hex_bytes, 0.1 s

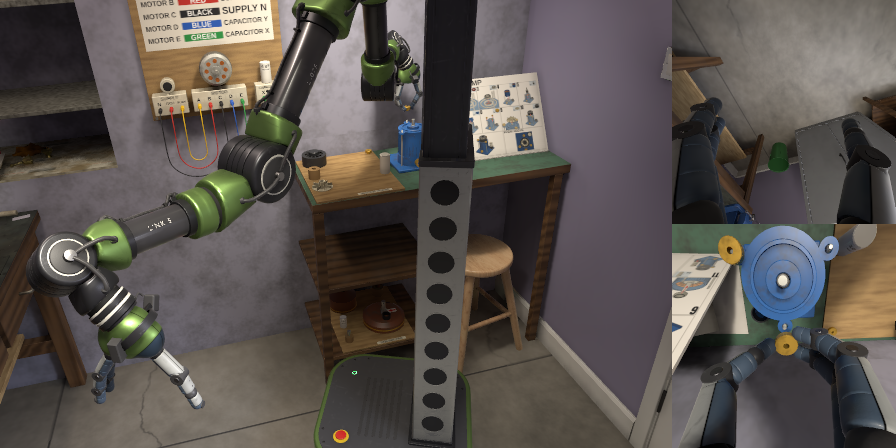R 232 604 1946, 0 100 0, -95 0 -30, 16, tips 0 -16 145, 12 17 146, -12 17 146. L -305 597 579, 0 100 0, 98 0 -19, 126, tips 0 75 145, 12 -74 147, -12 -74 147. Base. Camera 806, -2 49 87, 100 5 0

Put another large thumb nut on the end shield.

7FF7F8880800800800FD8800800800800800800800800800800800800800800800000800800800800800800800800800800800800
